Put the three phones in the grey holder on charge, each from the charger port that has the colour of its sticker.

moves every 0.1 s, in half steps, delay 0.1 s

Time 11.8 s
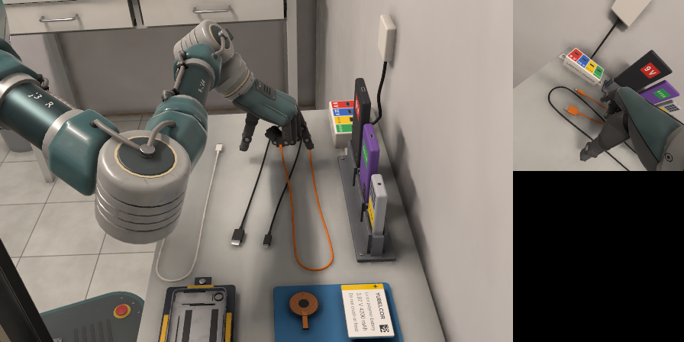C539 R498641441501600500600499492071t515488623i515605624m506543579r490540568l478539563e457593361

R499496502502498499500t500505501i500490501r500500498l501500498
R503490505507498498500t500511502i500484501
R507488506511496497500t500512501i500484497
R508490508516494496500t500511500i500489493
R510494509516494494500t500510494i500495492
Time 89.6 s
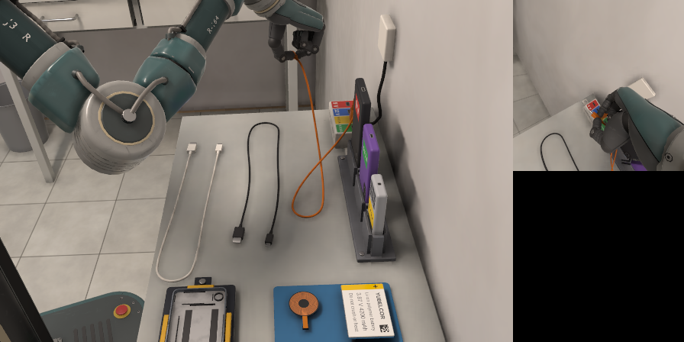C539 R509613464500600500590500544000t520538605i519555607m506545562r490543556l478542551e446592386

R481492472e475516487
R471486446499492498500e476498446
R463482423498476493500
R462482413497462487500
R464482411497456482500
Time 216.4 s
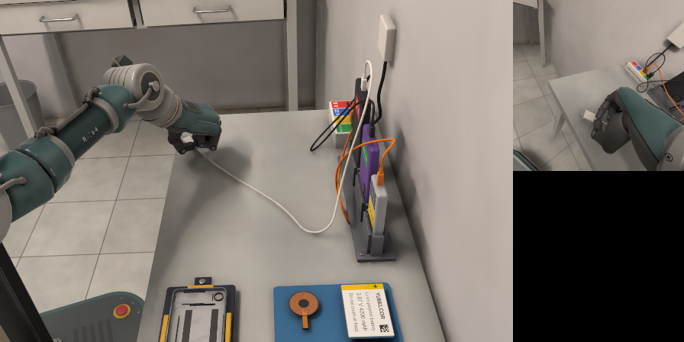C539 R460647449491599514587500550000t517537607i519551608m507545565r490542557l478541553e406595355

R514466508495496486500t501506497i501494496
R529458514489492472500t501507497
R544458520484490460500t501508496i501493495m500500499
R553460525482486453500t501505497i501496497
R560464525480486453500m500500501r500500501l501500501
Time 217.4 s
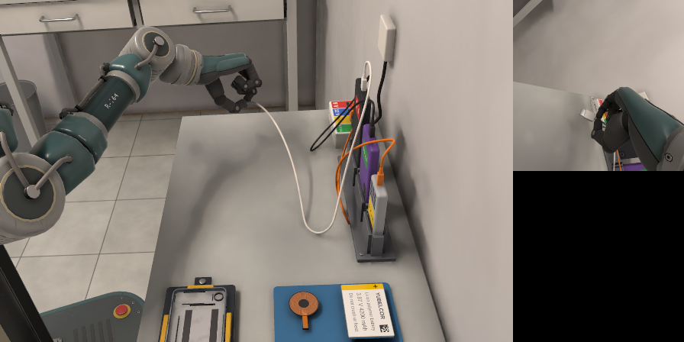C539 R491628458557582490559468574000t517538607i519552608m507544568r490541560l478540554e418600368

R563478526474482458500m500500501e540494519
R566478524474482458500m500500502
R566480524474482460500
R566482524471482461500
R564484524469480460500
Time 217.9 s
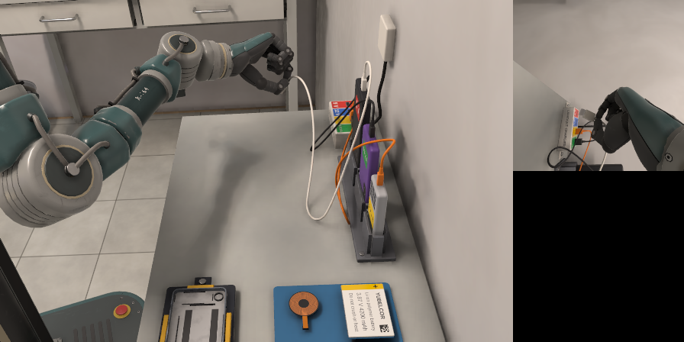C539 R510622465584551485533472590000t517538607i519552608m507544570r490541562l478539556e429599375

R564486522469482460500
R563488519469482462500
R560492516470484465500
R554498515473486470500e528490520
R547504511483490481500
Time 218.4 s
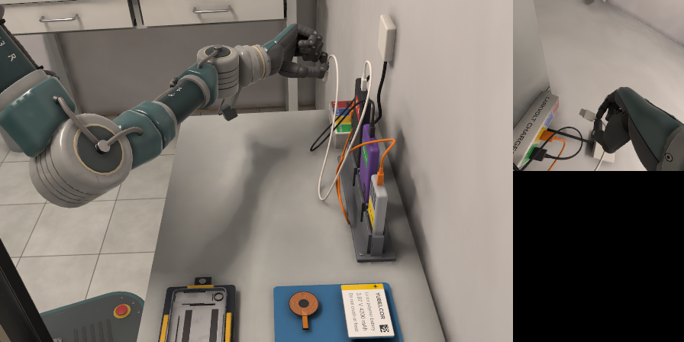C539 R528619470598517489512491599000t517538607i519552608m507544570r490541562l478539556e437597381

R538506506492494492500m500500499
R520504503r500500499l501501499
hold
Rm500500499
hold
hold
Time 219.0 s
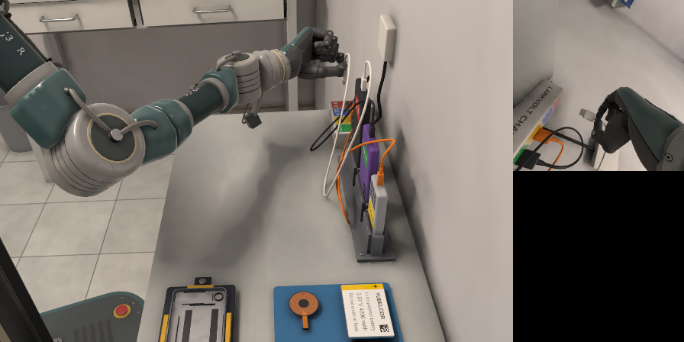C539 R533619471599513492509494599000t517538607i519552608m507544569r490541561l479540555e439596383

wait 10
R498498501501500498500
hold
hold
hold
R504512501501500504500
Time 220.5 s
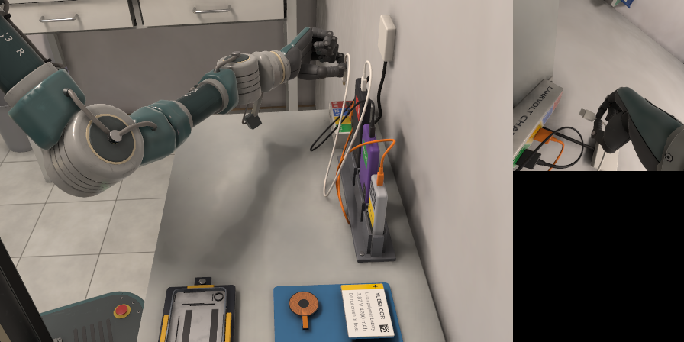C539 R533619471599512492509494599000t517538607i519552608m507544569r490541561l479540555e438597384

R510528501502498509500
R513536499504498509500
R511536499504498507500
R504530499
R500522500501500502500
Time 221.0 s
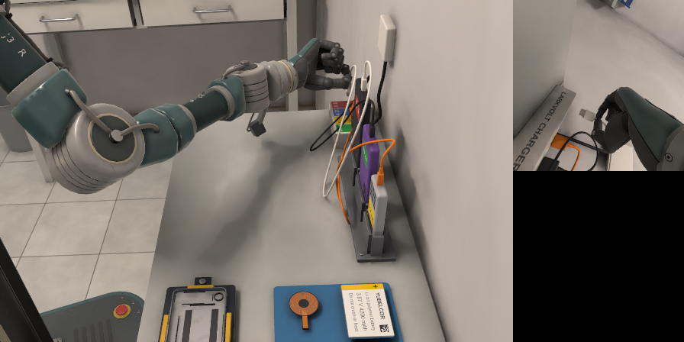C539 R536628470598519493508492599000t517538607i519552608m507544569r490541561l479540555e437599387

R499512502
hold
R498500501
R498500501
R498502501
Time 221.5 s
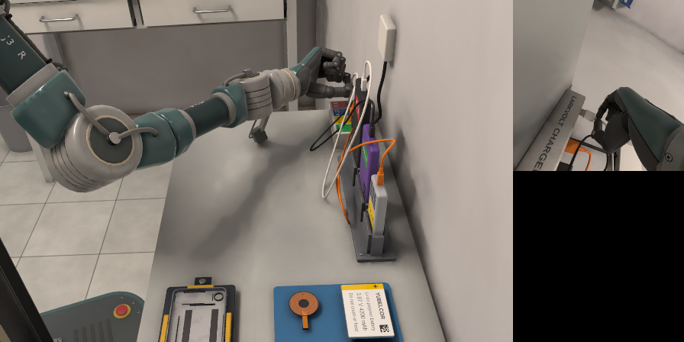C539 R537630470598520493509491599000t517538607i519552608m507544569r490541561l479540555e437600389

R498502501
R498502501
R498504501
R496506501t501506497i501494497m500500499r500500499l500500499
R496506501i501493496m500500498r500500498
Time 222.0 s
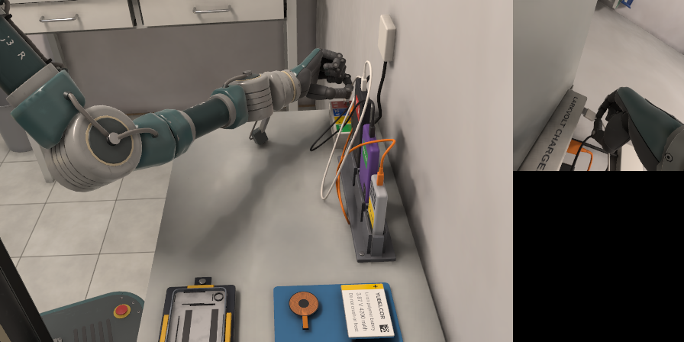C539 R537631470598519493509491599000t517538607i519552608m507544569r490541561l479540555e436600389

Rt501507496
Ri502492495
Rt502508496
Rt502509495i502491494
Ri502490494
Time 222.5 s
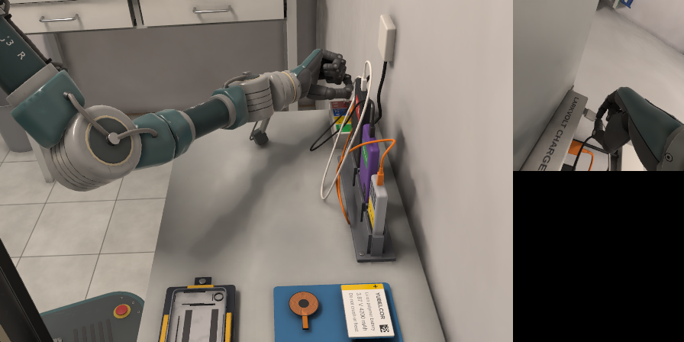C539 R537631471598519493509491599000t517538607i519552609m507544567r490541559l479540554e436600390

Rt502510494i502490493
Ri502489493
Rt502511493i502489492
hold
Rt502512493i502488491l500500499
hold
R496500501t503513492i503486490m500501499r500501499
R498496501
R499494502t503515491l500501499
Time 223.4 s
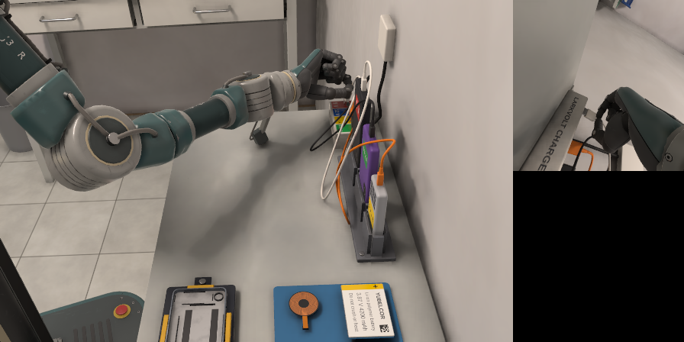C539 R537631471598520493509491599000t517538606i519552608m507544566r490542559l478540553e436600389

R500492500i504485489m500500499r499500499
R502492501t502512493i503488492m500500498r499501498l500501499
R502494499t502509495i502491494m500500497l500501499
hold
hold
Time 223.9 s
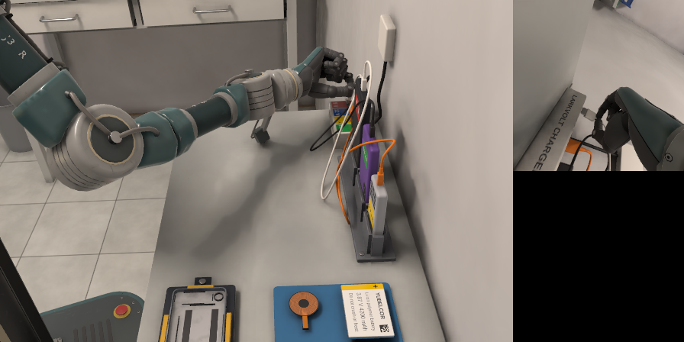C539 R538630470598520493509491599000t517538607i519551608m507545563r490543557l478542552e437600389

Rr500500499
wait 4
R501500502
R504502501
R502502501
R498502501
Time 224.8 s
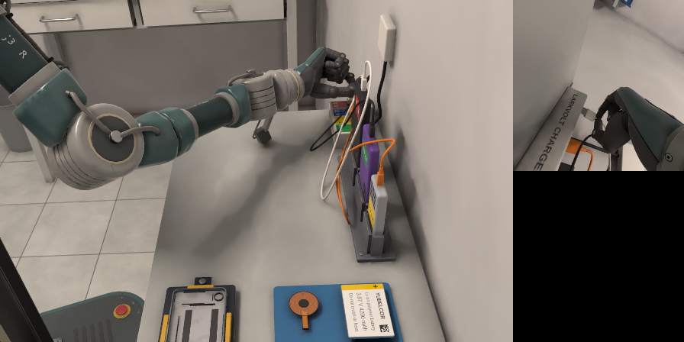C539 R539631470598520493509491599000t517538607i519552608m507545563r490543556l478542551e437600390

R496502501e504498501
R498502501e504496501
R498502501
R498504501
hold
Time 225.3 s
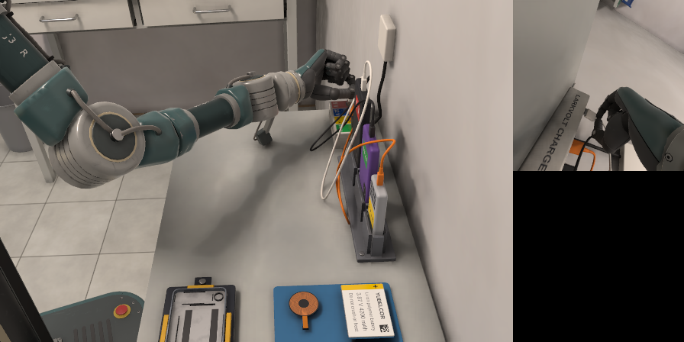C539 R539631470598519493509491599000t517538606i519552609m507545563r490543556l478542551e437599390

R496504501t502511494i502489493
Rt502513492i503487491
Rt503514491i503486489
Rt503516490i503484488
Rt503518488i504483486
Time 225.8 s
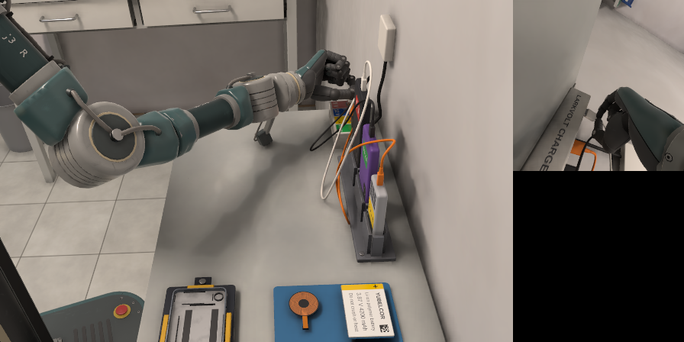C539 R539632470598519493509491599000t517539606i519552609m507545563r490543556l478542551e437600390

Ri504482486l501500499
hold
hold
R491502502
R489502501499500502500
R487504501499500504500
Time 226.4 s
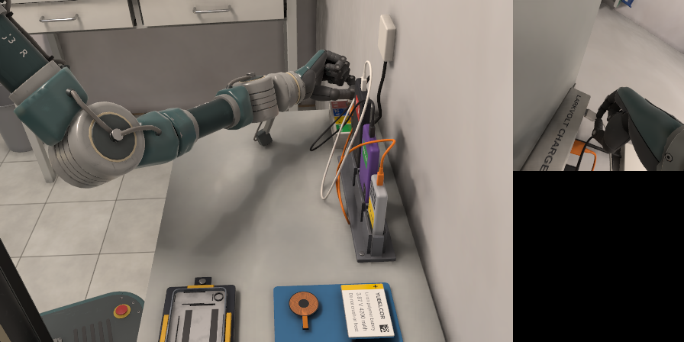C539 R538632470598519493509491599000t517539606i519551609m507545563r490543556l478542551e437600390

R487504501499500504500
R487506503501500504500
R487506503501500504500
R487508503498500506500
R486508505
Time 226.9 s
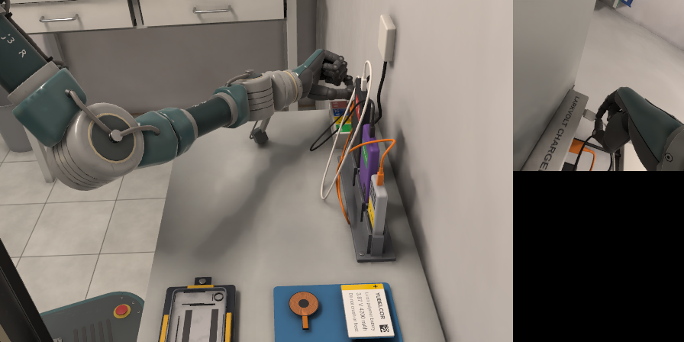C539 R537632470597522493509491599000t516539607i519552609m507545563r490543556l478542551e438599388

R487510503501498504500
R489514503501498504500
hold
R491512502499500504500
R491512502
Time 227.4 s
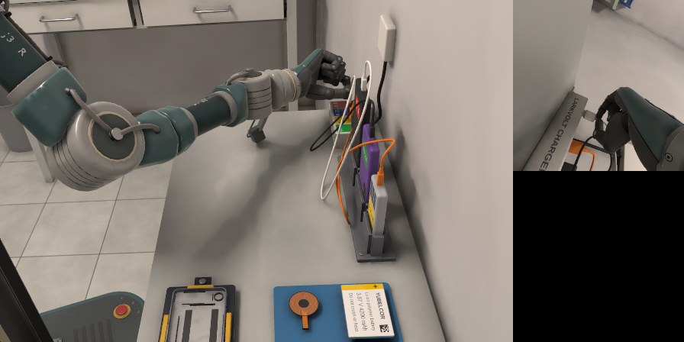C539 R536632470597524493509492599000t515539607i519552609m507545563r490543556l478542551e438598388

Rt505519487
hold
hold
hold
R489512501
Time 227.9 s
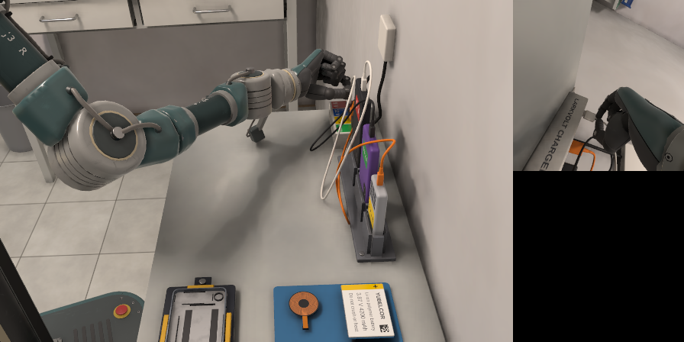C539 R536632470597525493509492599000t515539607i519552609m507545563r490543556l478542551e438598388

R489516501499500504500
R489520501
R489522501501500504500
R490524499
R490526497499500504500
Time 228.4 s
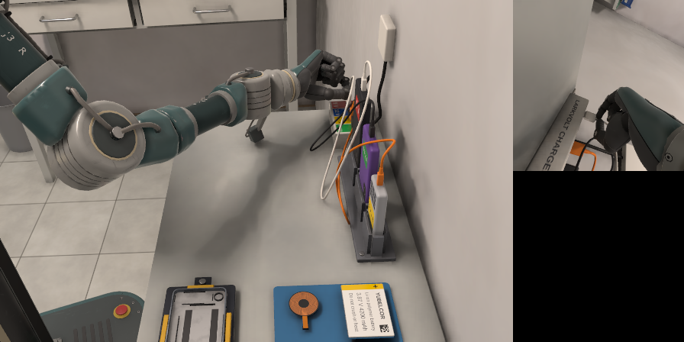C539 R536633471596526493510491599000t513539607i519552609m507545563r490543556l478542551e438598388

R490528497
R492526500
hold
hold
hold
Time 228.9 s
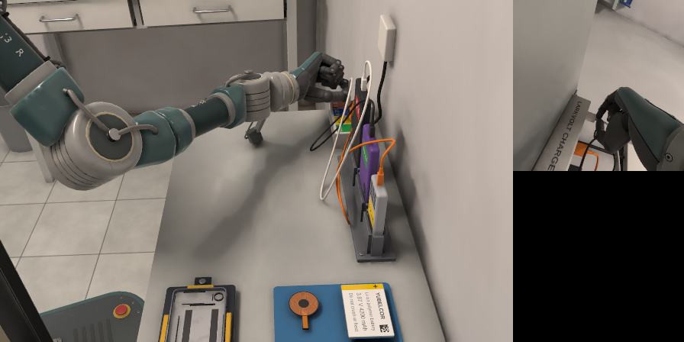C539 R535634470596526493510491599000t513539607i519552609m507545563r490543556l478542551e438599389

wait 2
R496512501499500502500t506517489i504484487m500500501r500500501l500500501
R498500501500500500500t505507495i502494493m499499504r500499504
R495498503t504496499i499506498m499499509r500498508l501497505
R491496502t504492501i499511499m500500506r500499506l501497507
R481494503t503491502i497512500m500500506
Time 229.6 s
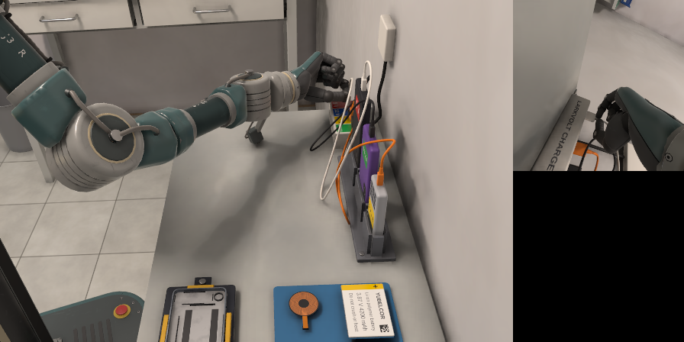C539 R536634470596527493510491599000t516537605i520554607m506543569r490541561l479540554e437599388

R472486503t501494501m500500505r500500502l500500504
R462480496498504501500i499502500m500499503r500500502l500500502
R456472486495508503500t500500499m500500502
R454470471493514509500r500500501
R455472459490518512500r500499501
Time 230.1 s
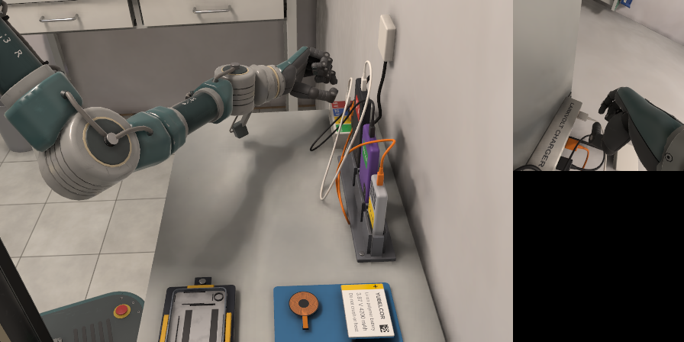C539 R527629468595528489514493599008t518530607i518564607m506543574r490541565l478539559e437596380

R467478462491516510500i500499500
R478486473494512507500
R491494487497506503500
R497498497
hold
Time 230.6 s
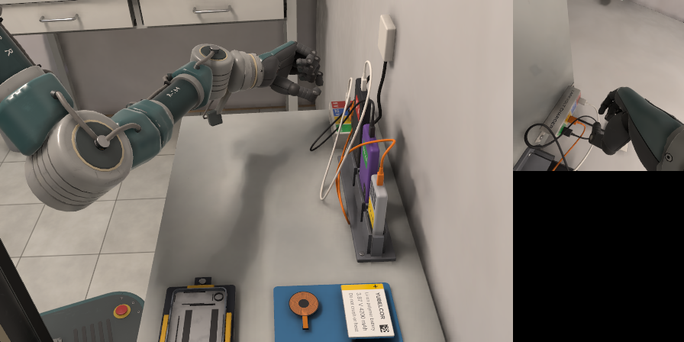C539 R521625460591534477524500597008t518530606i518563608m506543574r490540566l478539559e437593374

hold
hold
R516502496499500498500
R536506489498500493500t500505498i501495498m500500499r500500499l501500499
R547510486498500491500t499502500i500498500m500501500r500500501l501500500e512496510
R549514487498500493500t500504499i501496499m500500499r501500500
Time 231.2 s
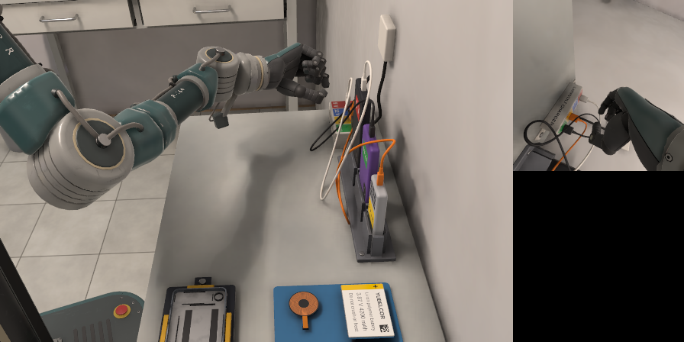C539 R526626458592531477525500597004t518533605i518561607m506543574r490540565l479539559e438593376

R540516490497500495500t501510496i502491496m500500497r500500498l500501498
R529516493t501500500i500499500m500500501r500500501l500500501
R515514498t501505498i501495498m500500499r500500499l500500499
R508512500501500498500t499494503i498506503m500500502r500500501l500500502
R502512501t499496502i499504502
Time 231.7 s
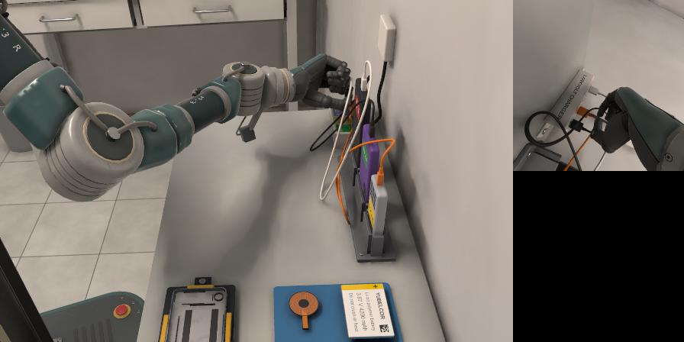C539 R535631456593528476525500597000t519538604i519556605m506544573r490540565l479539559e439594379

R499510502r500500501l500500501
R498508501
R498506501
hold
hold
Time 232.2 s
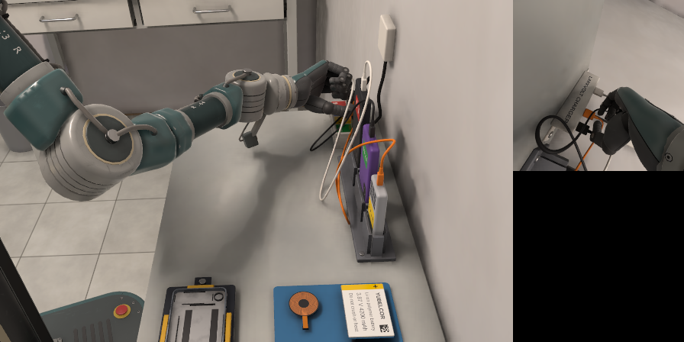C539 R536633456593527476525500597003t518533606i518560608m506543574r490540566l479539560e439595380

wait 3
Rt500505500i500495500
R498500501
hold
R498500501i501495500
Rt500501500i501495500
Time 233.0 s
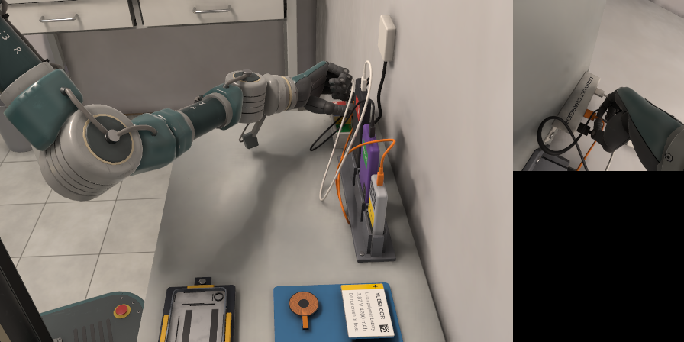C539 R536633456593527476525500597000t518538606i519555608m506543574r490540566l479539560e439595380

R498500501t500501500
R498502501t500502498i500496498
R498506499t501504498i501495497m500500499r500500498l500500498
R496508499m500500498
R496510499m500500497r500500497
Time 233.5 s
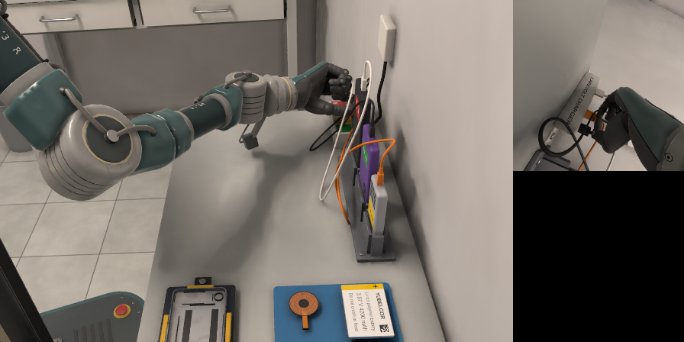C539 R536634456593527476525500597000t517538606i519553608m507543573r490540565l478539558e438595381

R496516499t501504498i501495497l501501498
R496520499t501505498i501494497m500500498r500501498
R494524498t501505497m500500498
R495528496t501506497i501493496r500501499l500500499
hold
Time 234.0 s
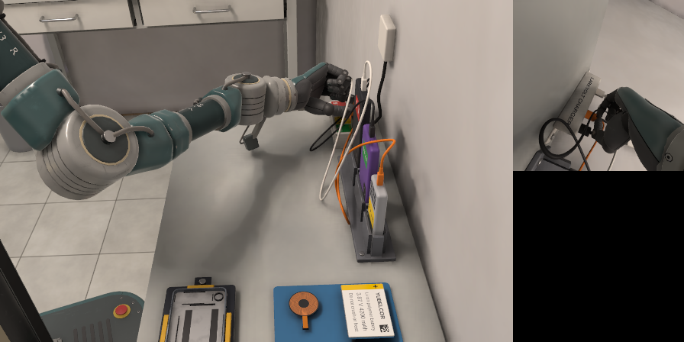C539 R536634456594526477525499597000t517538606i520553608m507544569r490541562l479540556e438596382

Rt501507496i501492495m500500499r499500498l500500499
hold
R494530498t501509495i500490494m500500498l500500499
hold
hold
Rt500511494i499489493m500501499r500501499l500501499
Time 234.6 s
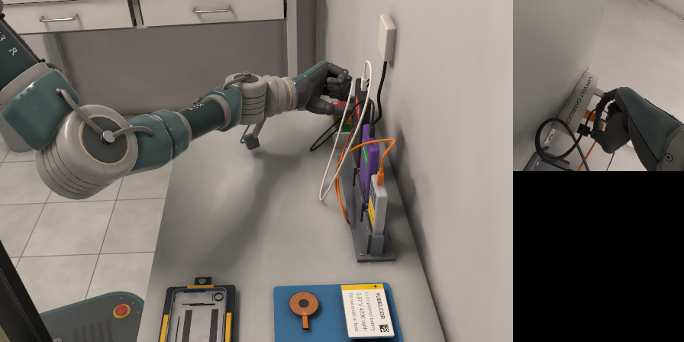C539 R536633457594526477525498597000t519537606i522552608m507544567r490541560l478540555e438596382

hold
R493530496t501512494r500501499l500500499
R496512499498500501500t501505497i500495496m500500501r500500501l501499500
R499496502500500500500t501492501i499510500m500499505r500498503l500500502
R497492503501500498500t500482501i498521500m500499507r500499503l501498504
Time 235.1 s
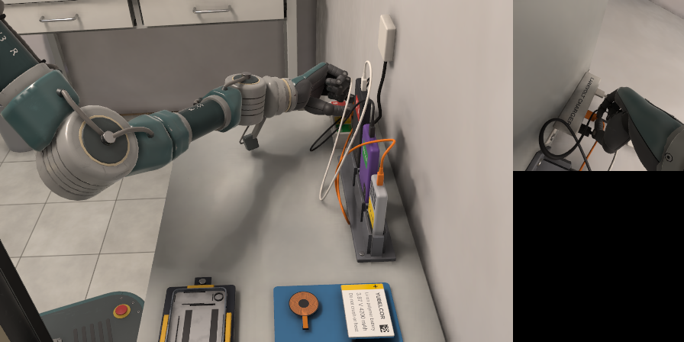C539 R536634456593527477525498597000t517538605i519553607m507544568r490541561l478540555e438596381

R493490504t500481502i497523500m500498504
R481486507i497515500m500500503r500500502l501499503
R471482509t499492500r500500502
R456474511t500498499i499503500r500500502
R443466509t500500499i500501500r500500502l500500501e493494473
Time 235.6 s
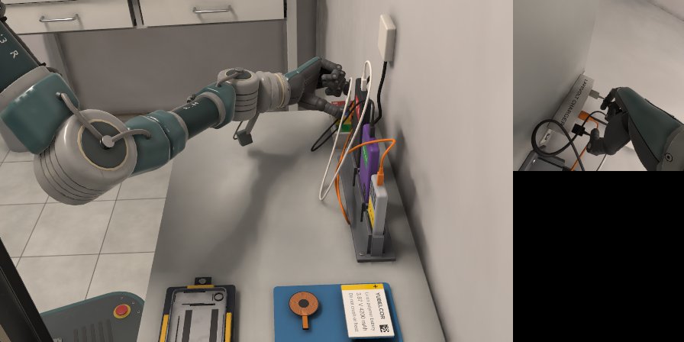C539 R530630458594526477525498597027t516518607i516576608m507543574r490540564l479539559e436596378

R429458508i500499500e489492466
R420452503e483492464
R417450500e480494466
R423454500e481496472
R438464498e483496479
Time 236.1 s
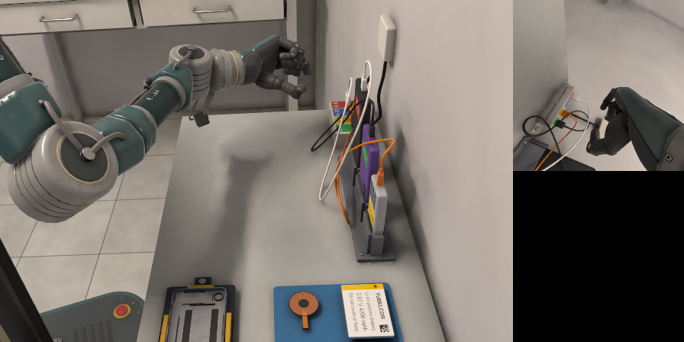C539 R511618458594526477524498597025t517519606i516575608m507543574r490540566l478539559e432594369

R455474498e488496484
R475488499
hold
hold
hold
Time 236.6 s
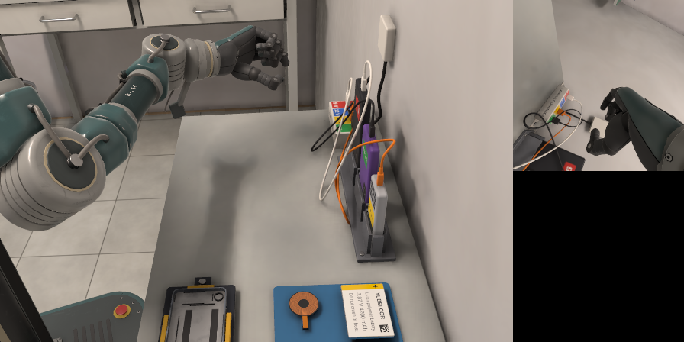C539 R505615458594526477525498597025t517519606i516575608m507543574r490540566l478539559e430594367

R498498501
hold
hold
hold
hold
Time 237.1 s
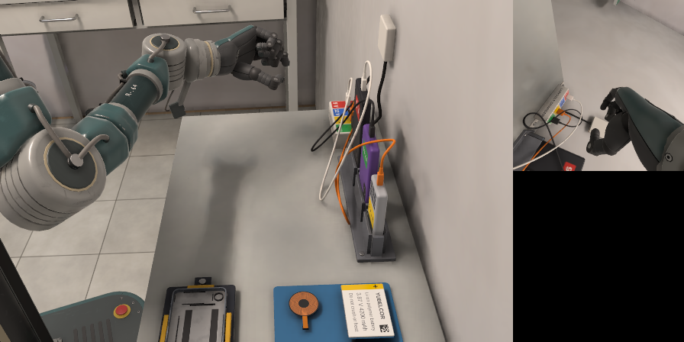C539 R505615458594526477525498597025t517519606i516575608m507543574r490540566l478539559e430594367

hold
hold
hold
hold
hold
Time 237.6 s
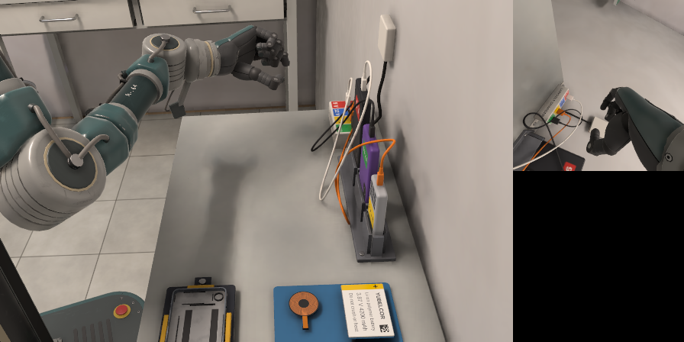C539 R505615458594526477525498597025t517519606i516575608m507543574r490540566l478539559e430594367

done
